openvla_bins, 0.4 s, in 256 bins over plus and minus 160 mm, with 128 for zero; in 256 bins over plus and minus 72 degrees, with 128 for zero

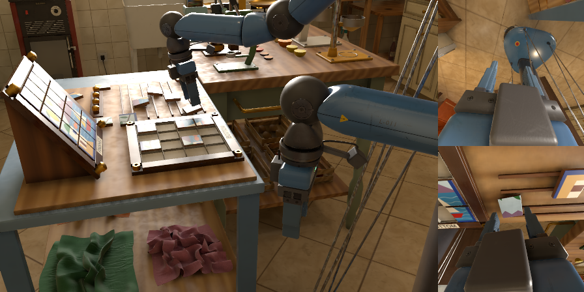R -82 -146 1280, 20 85 49, -37 -40 84, 56. L 135 129 744, 2 89 46, 36 -43 83, 56. Base. Camera 1399, -1 -89 -46

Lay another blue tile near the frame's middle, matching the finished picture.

127 130 128 128 128 128 153 128 128 128 128 128 128 153 128 128 128
